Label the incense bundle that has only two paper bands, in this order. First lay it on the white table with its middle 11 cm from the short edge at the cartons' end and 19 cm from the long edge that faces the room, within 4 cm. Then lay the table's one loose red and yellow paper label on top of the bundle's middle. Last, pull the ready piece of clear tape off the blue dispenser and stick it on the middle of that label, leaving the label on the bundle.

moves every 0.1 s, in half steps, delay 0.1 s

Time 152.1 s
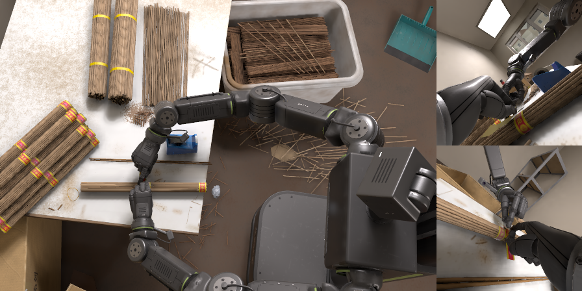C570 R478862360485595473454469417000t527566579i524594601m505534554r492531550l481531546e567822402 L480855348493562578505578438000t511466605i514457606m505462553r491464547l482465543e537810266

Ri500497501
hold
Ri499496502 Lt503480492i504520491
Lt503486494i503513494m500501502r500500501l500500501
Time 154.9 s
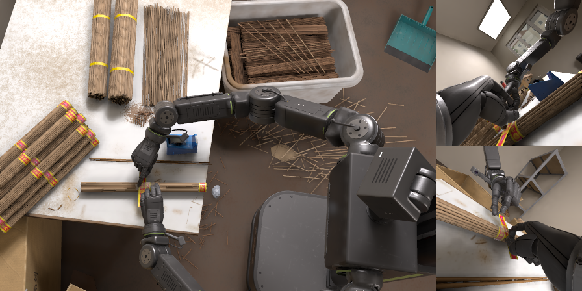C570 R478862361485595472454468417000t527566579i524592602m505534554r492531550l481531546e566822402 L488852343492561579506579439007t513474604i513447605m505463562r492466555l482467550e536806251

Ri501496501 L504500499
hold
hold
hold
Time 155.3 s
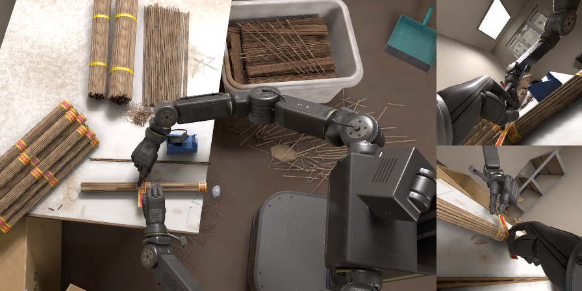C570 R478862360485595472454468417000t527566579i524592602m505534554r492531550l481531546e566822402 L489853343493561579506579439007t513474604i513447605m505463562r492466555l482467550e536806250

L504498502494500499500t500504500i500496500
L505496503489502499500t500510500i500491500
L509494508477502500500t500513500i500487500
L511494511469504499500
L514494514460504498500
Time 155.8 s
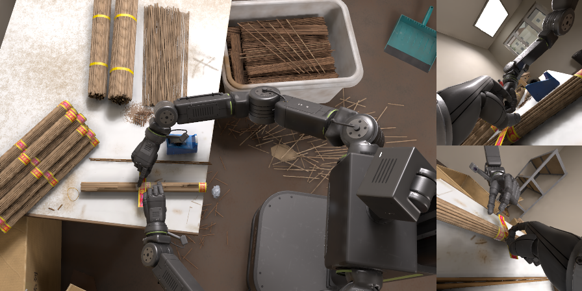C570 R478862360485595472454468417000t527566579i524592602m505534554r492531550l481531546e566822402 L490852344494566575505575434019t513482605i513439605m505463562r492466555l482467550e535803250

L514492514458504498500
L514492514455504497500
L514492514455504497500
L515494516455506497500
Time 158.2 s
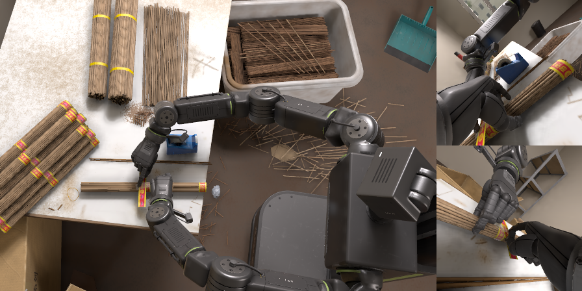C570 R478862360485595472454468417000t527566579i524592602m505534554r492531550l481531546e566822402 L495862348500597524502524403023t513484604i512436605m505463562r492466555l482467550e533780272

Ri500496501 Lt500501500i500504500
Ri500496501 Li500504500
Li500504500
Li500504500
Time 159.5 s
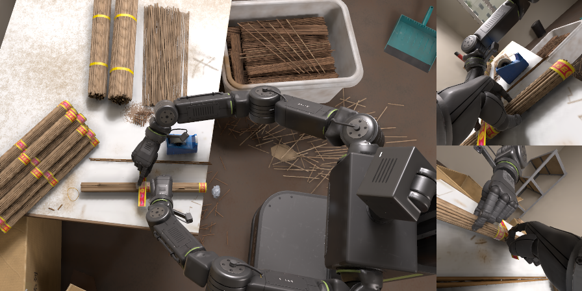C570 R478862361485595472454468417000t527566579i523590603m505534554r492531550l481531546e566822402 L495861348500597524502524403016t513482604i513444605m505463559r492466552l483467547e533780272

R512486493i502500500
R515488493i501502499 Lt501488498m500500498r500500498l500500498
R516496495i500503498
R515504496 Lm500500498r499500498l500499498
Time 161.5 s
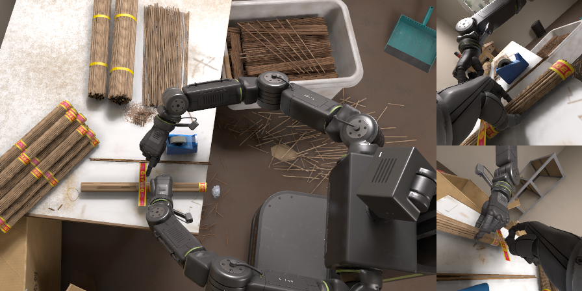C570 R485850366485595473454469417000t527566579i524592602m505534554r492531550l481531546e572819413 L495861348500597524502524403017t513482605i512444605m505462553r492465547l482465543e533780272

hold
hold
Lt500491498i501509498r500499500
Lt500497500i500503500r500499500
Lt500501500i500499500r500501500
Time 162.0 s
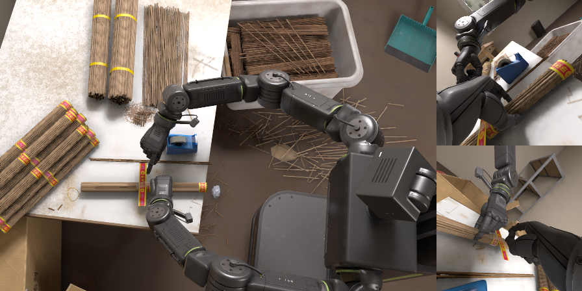C570 R485849367485595473454469417000t527566579i524592602m505534554r492531550l481531546e573818413 L495861348500597524502524403017t513482604i512444605m505462553r492464547l482465543e533780272

Li500499500r500501500
Lt500502500i500498500
Lt500502500i500498500
Lt500506500i500494500m500500501r500500501l500501501
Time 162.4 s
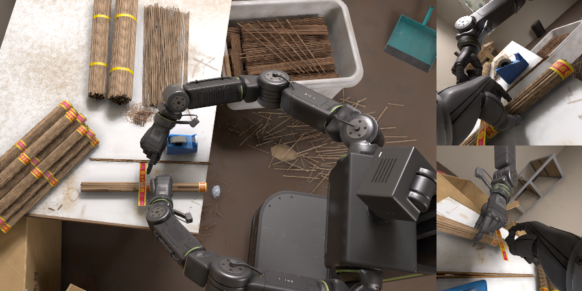C570 R485849367485595473454469417000t527566579i524592602m505534554r492531550l481531546e573818413 L495862348500597524502524403020t512484605i512441605m505462553r492465547l482465543e533780272

Lt500507500i500491500m500501504r500502502
Lt500505500m500500505r500501505l500502504
Lm500500505r500501504
Lm500500505r500499504
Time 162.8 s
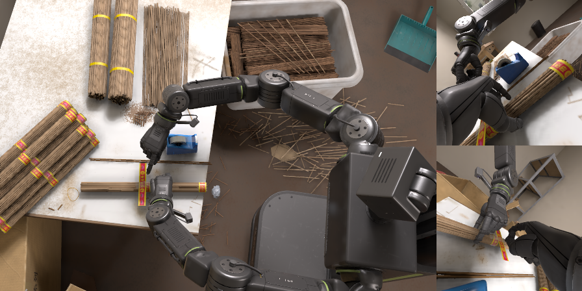C570 R485849367485595473454469417000t527566579i524592602m505534554r492531550l481531546e573818413 L495862349500597524502524403030t512490605i512433605m505463556r492466549l482466544e533780272

Lm500501504r500499503l501500504
Lm500501503r500499503
R504494502 L502492499r500500502l500500502
R507488509 L502484499l500500501
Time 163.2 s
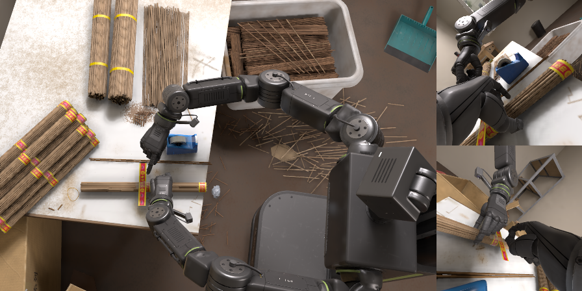C570 R485849367485595473454469417000t527566579i524592602m505534554r492531550l481531546e573818413 L495862348500597524502524403031t512491605i512432605m505463562r492465554l482467549e533780272

R515478522 L502468499r500501501
R522468534 L503454498
R528458542 L502440493
R530452548 L502432486
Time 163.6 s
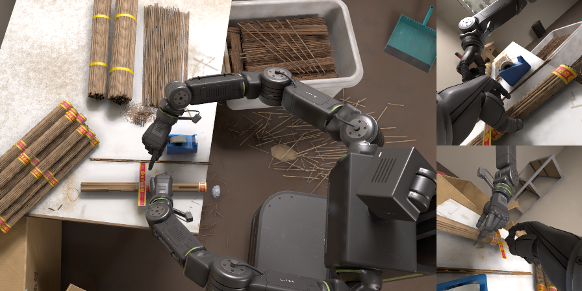C570 R487846370485595473454469417000t527566579i524592602m505534554r492531550l481531546e574817416 L495857349499597524502524403030t512491605i512432605m505463562r492466555l482467550e533776272

R533452548 L502426468
R530456545 L503422452
R523464535 L502420438
R516474523 L502424435
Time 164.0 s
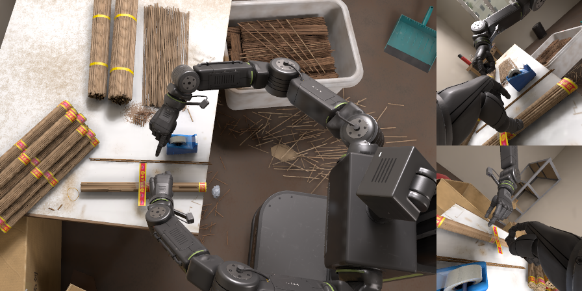C570 R492838379485595473454469417000t527566579i524592602m505534554r492531550l481531546e579814422 L495845344499597524502524403030t512491605i512432605m505463562r492466556l482467550e535765267

R508486514 L502440445
L503458459
L503478478
L501490489
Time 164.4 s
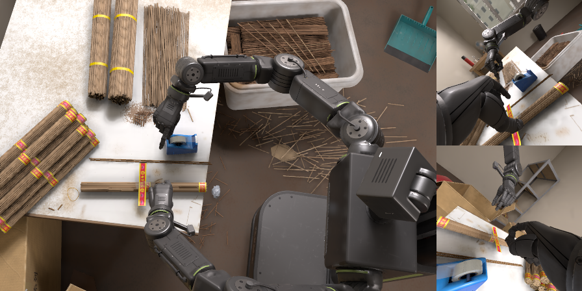C570 R494835382485595473454469417000t527566579i524592602m505534554r492531550l481531546e581813424 L495834335499597524502524403030t512491605i512432605m505463562r492466556l482467550e538756259

hold
hold
hold
hold
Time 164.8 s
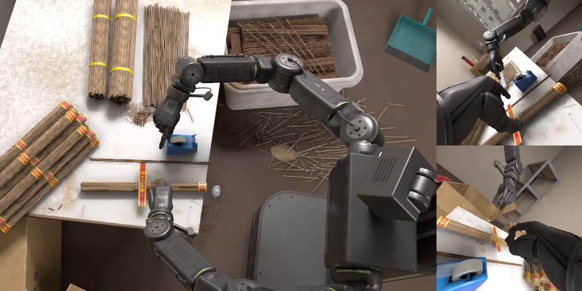C570 R494835382485595473454469417000t527566579i524592602m505534554r492531550l481531546e581813424 L495833333500597524502524403030t512491605i512432605m505463562r492466556l482467550e538755258

hold
hold
hold
hold
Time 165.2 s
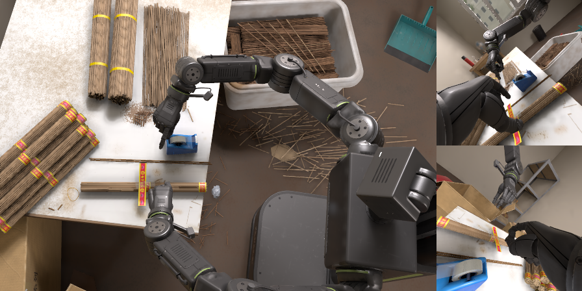C570 R494835382485595473454469417000t527566579i524592602m505534554r492531550l481531546e581813424 L495833333500597524502524403030t512491605i512432605m505463562r492466556l482467550e538755258

hold
hold
hold
hold
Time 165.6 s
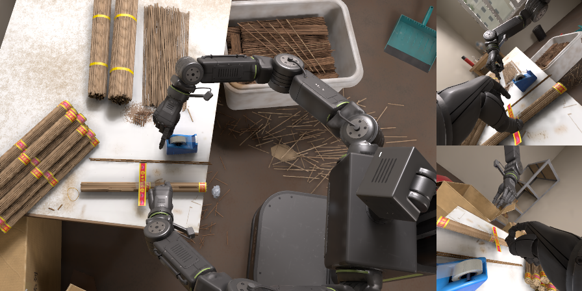C570 R494835382485595473454469417000t527566579i524592602m505534554r492531550l481531546e581813424 L495833333500597524502524403030t512491605i512432605m505463562r492466556l482467550e538755258

done
